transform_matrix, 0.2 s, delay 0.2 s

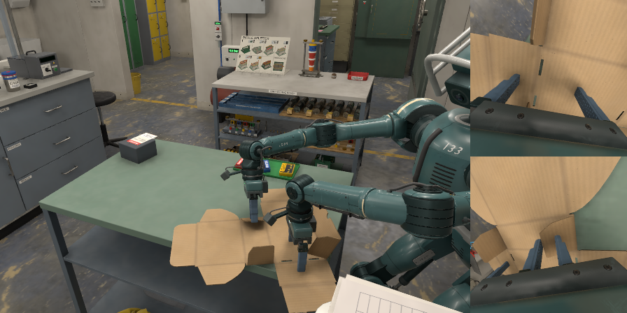R 622 -50 38, 1 34 -94, 0 -94 -34, 25. L 519 92 15, 0 0 -100, -2 -100 0, 110. Base. Camera 730 841 706, -6 -89 -45, -100 8 -3
right matrix: 1.000 -0.002 0.014 0.622 -0.007 -0.941 0.339 -0.050 0.013 -0.339 -0.941 0.038; gripper: 0.025
left matrix: 1.000 -0.018 0.004 0.519 -0.018 -1.000 0.000 0.092 0.004 0.000 -1.000 0.015; gripper: 0.110
base: 0.000 0.000 0.000

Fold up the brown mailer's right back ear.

right matrix: 1.000 -0.004 0.010 0.622 -0.007 -0.941 0.340 -0.048 0.008 -0.340 -0.940 0.040; gripper: 0.027
left matrix: 1.000 -0.024 -0.007 0.519 -0.024 -1.000 0.010 0.092 -0.007 -0.010 -1.000 0.001
base: 0.000 0.000 -0.001
